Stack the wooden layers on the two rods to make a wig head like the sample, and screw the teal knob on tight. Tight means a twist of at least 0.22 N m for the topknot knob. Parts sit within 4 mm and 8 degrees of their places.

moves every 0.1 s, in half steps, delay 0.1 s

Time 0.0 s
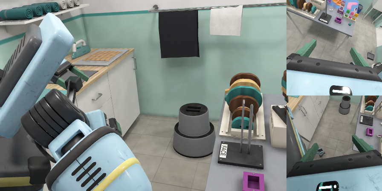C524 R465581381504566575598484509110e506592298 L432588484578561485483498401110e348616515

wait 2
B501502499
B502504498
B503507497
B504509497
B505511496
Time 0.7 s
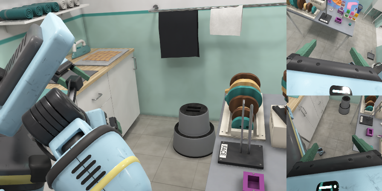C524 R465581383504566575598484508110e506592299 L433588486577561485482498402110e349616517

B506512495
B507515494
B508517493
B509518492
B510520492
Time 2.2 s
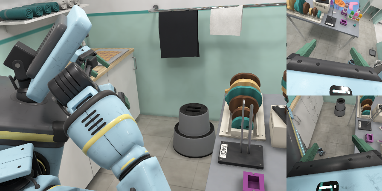C524 R468581416512566574599484498110e500592327 L448588522575561477472498404110e366616560

B517536485
B518537484
B519538485
B519539484
B519539484
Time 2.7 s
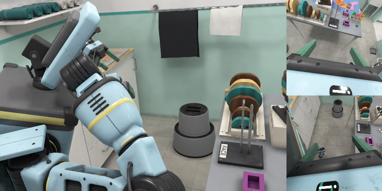C524 R471581434517566573598484492110e498592343 L457588541574561472467498406110e378616583

B520539484
B520540483
B520540483
B520541483
B520541484
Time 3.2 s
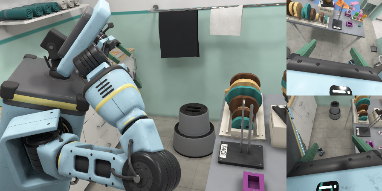C524 R476581453521566572598484486110e496592360 L468588561572561468461498408110e392616607

B520541483
B520541483
B519540483
B519540484
B519539484
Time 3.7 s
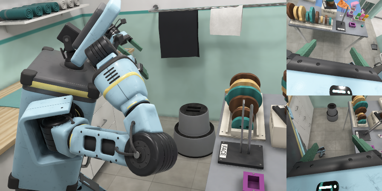C524 R481581472526566571597484480110e496592378 L481588580570561463455498411110e408616631

B519539484
B519538484
B519538484
B518536485
B517535486
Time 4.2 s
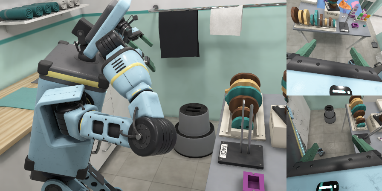C524 R488581489530566569595484474110e497592394 L494588597567561459450498414110e424616653

B517534486
B516533486
B516532487
B515531487
B514529488
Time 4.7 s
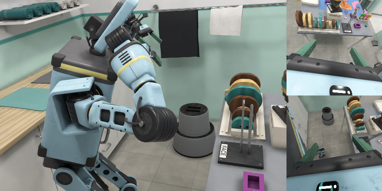C524 R495581504533566567594484469110e499592409 L506588611565561456445498416110e439616671

B513528489
B512526489
B512524490
B511523491
B510521492
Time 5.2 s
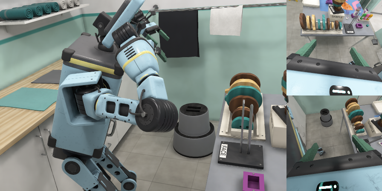C524 R500581514536566566593484466110e501592421 L515588621563561453442498418110e452616684

B509519492
B508517493
B507515494
B506513494
B505511495
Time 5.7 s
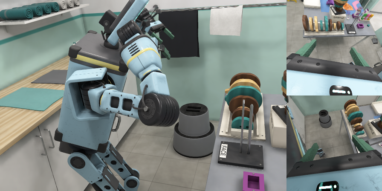C524 R504581523538566565591484463110e502592429 L523588629562561451440498420110e461616694

B505509496
B504507497
B502505498
hold
hold
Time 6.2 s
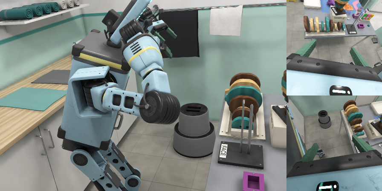C524 R506581526539566564591484462110e503592432 L526588632561561450439497421110e466616698

hold
hold
hold
hold
hold
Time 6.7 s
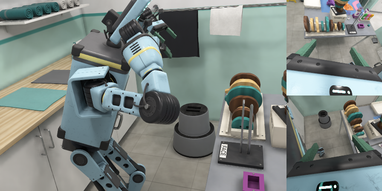C524 R506581525539566565591484462110e503592432 L526588632561561451439498421110e466616698

hold
R510504497497500500500 L502504491488502503500
R521506496496502499500 L501508483475504506496
R533508493494504501500 L502512471461508508500
R543508490493504502500 L502510461449510511496
R553512487492506504500 L497500445441514518500
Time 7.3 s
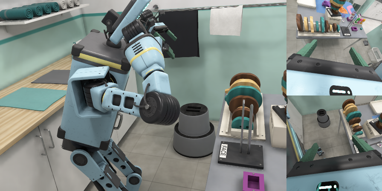C524 R510582525539568562591483461110e503593432 L526589628558554439437482425106e467624696

R558512487492508504500 L490484431437518522495
R558512484492510504500 L485472428438520525500
R558512484492510504500 L483464434438522528496
R558514484492510504500 L485458441438522531500
R559514485492510504500 L487452447440522535495
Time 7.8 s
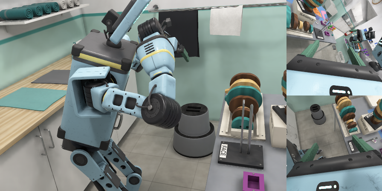C524 R525586520541574554588484456110e505596433 L523585611537521409437433460093e472639688

R559514485494512505500 L493448457439524539500
R557514486495512504500 L502446468441524540496
R557516486495510504500 L511448479441522543500
R558516484494512505500 L521448486443520544496
R558516484494512505500 L535452494445518546500
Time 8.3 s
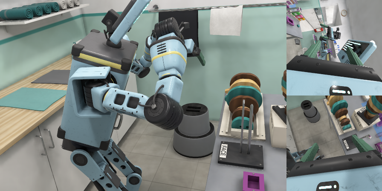C524 R541590516542578546584485448110e506598435 L523571601517477404466407516084e478647681

R557512486496512505500 L547460501446516547496e526526467
R557514486498512506500 L559468502449514549500e522522471
R557514486498514506500 L569476503451512551497
R557512486499514504500 L576488503455510551500
R558510487499514504500 L583500501459510549497
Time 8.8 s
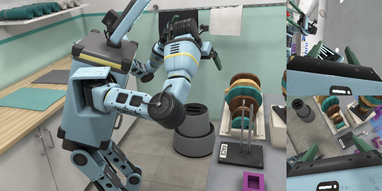C524 R556594512542583538579488439110e509598438 L537561601523442422512422561073e485652674

R558508487502514504500 L589510496464508550500
R559506485502514504500 L594520489467506553496
R558506484505514504500 L593534484473504552500
R557502486506516502500 L590542478477502550500
R555500484507516500500 L587552469479502550500
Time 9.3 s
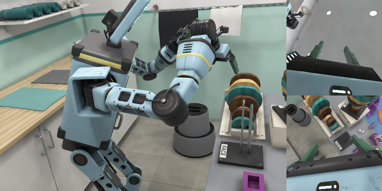C524 R572596507543584534571492430110e512598442 L561565598548436440546461580066e491648673

R553498483507516500500 L585560462484502551495
R547498481507514500500 L580568455488502551500
R538498484507512500500 L573574451492500550497e544454496
R527498488506510499500 L566582444496500548500
R519498492503506500500 L558586441501500548500
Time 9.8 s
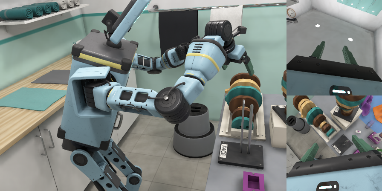C524 R585596503546582533561498421110e514598445 L583581588573455448557498582058e501639672

R509498495503502500500 L548588438503500548500
L542592436507498546495
L533598434510498546500e544472463
L524600436513498545497
L516602439519498545500
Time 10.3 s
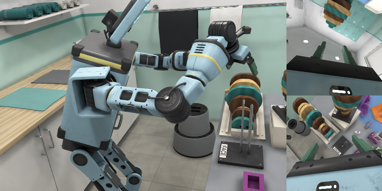C524 R587595501547581534559500419110e514598445 L596606571585492448552520583053e513632664

L508608440523498543500
L500604447527498541500e537480452
R500500500 L493606454528496542495e535480451
L484606465532494540500e532482449
L478606473536494538500e529486446
